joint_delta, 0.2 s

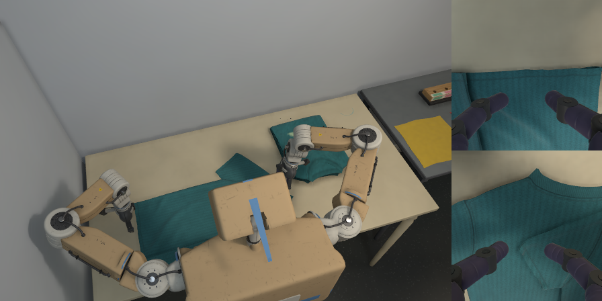R joints 108 44 -107 116 -71 8 -18, 372 -249 141, 5 15 -99, -100 0 -5, 36, tips 0 -27 146, 0 26 147. L joints 115 53 -117 113 -78 6 -33, 372 371 141, 5 4 -100, 100 0 5, 37, tips 0 27 146, 0 -26 147. Torso joints 484. Base. Camera -337 157 1409, 59 -15 -80, -27 -96 -3

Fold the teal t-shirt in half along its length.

R456512579507444486499499t500500500i500499500 L455519584505446485497501t500499500i500500500 T473
